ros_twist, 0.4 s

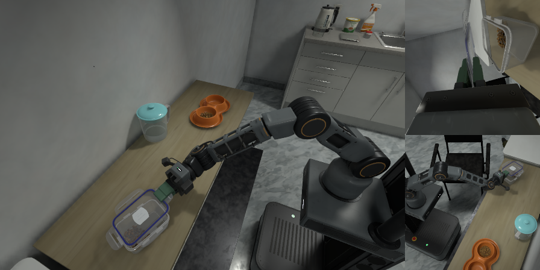R 633 405 121, 36 92 -18, -5 -17 -98, 7. Camera 398 670 675, 28 -69 -67, -92 -39 3

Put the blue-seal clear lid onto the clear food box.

twist: {linear: {x: 0.006, y: 0.009, z: -0.076}, angular: {x: 0.06, y: -0.02, z: -0.04}}
gripper: {position: 0.000}
